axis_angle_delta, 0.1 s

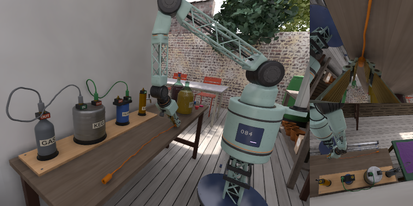R 98 -465 755, -62 15 -77, -24 -97 1, 21. Base. Camera 1117 -68 1208, -83 -48 -27, -52 85 7

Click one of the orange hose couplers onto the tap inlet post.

position: 0.0 -0.4 3.3; rotation: -0.41 -0.68 -0.61 6.5; gripper: 0.0
base: 0.0 0.0 0.0
